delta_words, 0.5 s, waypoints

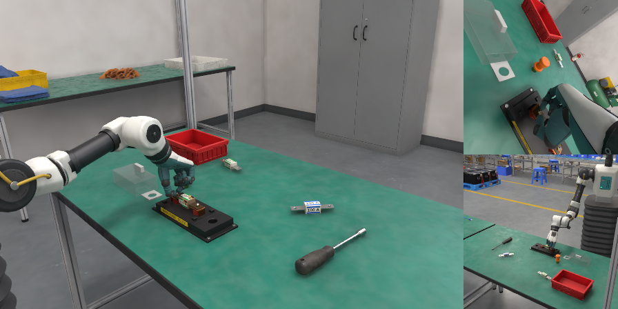R -163 469 953, 12 98 -14, 41 8 91, 3, tips 17 34 106, 19 60 108, 6 44 66, -10 41 59, -22 41 54. Base. Camera 513, -1 35 94, 100 4 0

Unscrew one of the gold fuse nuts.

R left 2 tipaway 7 cw 55 tipright 8 close 3t500503500i499496500m500500508r500499507l501498506 B500500500
